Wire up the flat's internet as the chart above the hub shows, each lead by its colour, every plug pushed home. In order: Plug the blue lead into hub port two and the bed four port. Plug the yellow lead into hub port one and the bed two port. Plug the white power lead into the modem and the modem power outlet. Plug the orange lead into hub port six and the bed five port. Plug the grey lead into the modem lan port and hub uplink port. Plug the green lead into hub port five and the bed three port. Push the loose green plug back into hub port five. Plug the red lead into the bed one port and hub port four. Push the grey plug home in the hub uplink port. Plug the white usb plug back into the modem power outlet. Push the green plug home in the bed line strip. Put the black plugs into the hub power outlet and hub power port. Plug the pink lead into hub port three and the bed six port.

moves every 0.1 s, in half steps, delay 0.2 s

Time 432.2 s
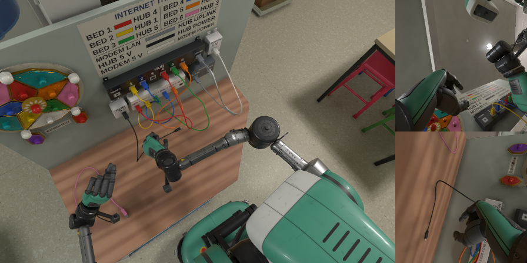C566 R486743343531562572405515529014t515526624i515568626m507544575r490540566l479539560e571700335 L450700303523475594457584533017t515476624i515431626m507457574r490460566l479461559e462708199

R531586544501544508500e497566478
R528568550500542510500
R523548557502540512500
R519534558500536512500
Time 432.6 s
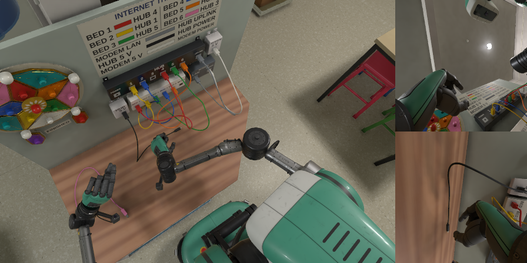C566 R493761351549564559419510557014t515526624i515568626m507544575r490540566l479539560e570713331 L450700303523475594456584533017t515476624i515431626m507457574r490460566l479461559e462707199

R517524556500532512500
R514514551500526512500
R511508545500522512500
R510504539500518510500
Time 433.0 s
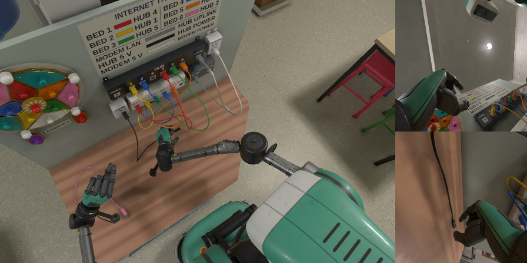C566 R497767363556568546434503575014t515526624i515568626m507544575r490540566l479539560e570716329 L450700303523475594457584533017t515476624i515431626m507457574r490460566l479461559e462708199

R509502533499514508500
R505500519499508504500
R503500508500504502500
hold
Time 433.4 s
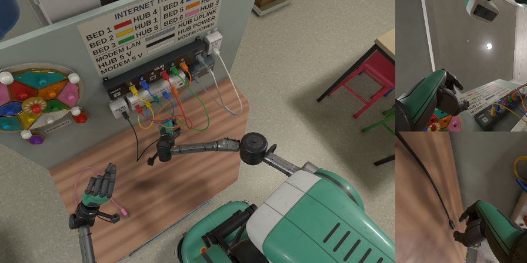C566 R499768369557572540443501582014t515526624i515568626m507544575r490540566l479539560e570717329 L450700303523475594457584533017t515476624i515431626m507457574r490460566l479461559e462708199

hold
hold
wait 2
R498498498
hold
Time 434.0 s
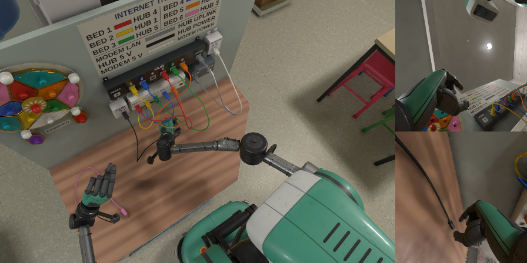C566 R499768369557572540443500582014t515526624i515568626m507544575r490540566l479539560e570717329 L450700303523475594457584533017t515476624i515431626m507457574r490460566l479461559e462708199

R500498498
hold
hold
R503510504502506498500t500501500i500499500
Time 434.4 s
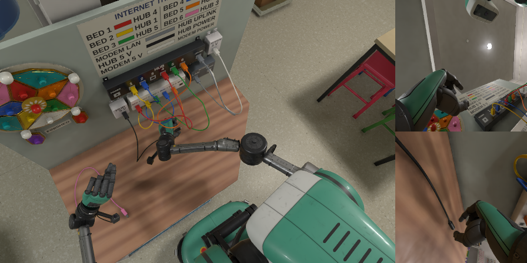C566 R499768369557572540443500582014t515526624i515568626m507544575r490540566l479539560e569717329 L450700303523475594457584533017t515476624i515431626m507457574r490460566l479461559e462708199

R505518505503512493500
R505522505505514493500
R505520505505512493500
R505518503503508495500
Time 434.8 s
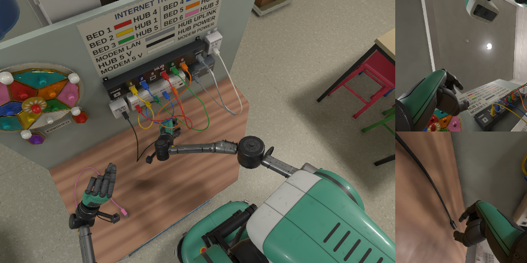C566 R500771370562569537449500586013t515527624i515567626m507544575r490540566l479539560e566717324 L450700303523475594457584533017t515476624i515431626m507457574r490460566l479461559e462708199

R502514502
R502510500
R500506500
hold
